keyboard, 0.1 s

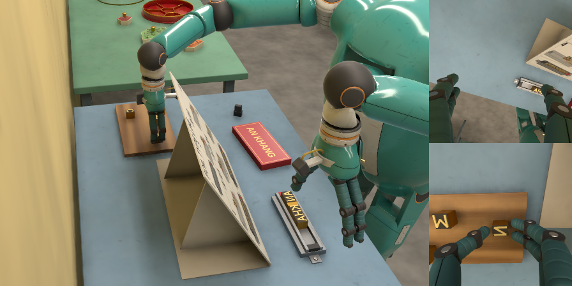R -140 798 1203, 0 100 0, 27 0 -96, 33, tips 0 -26 145, 12 25 146, -12 25 146. L 204 581 659, 0 100 0, -50 0 86, 126, tips 0 75 145, 12 -74 147, -12 -74 147. Base. Camera 836, 2 57 82, 100 -3 0

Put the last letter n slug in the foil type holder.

R> x11 thumb 0 8 0 index 0 -9 0 middle 0 -9 0
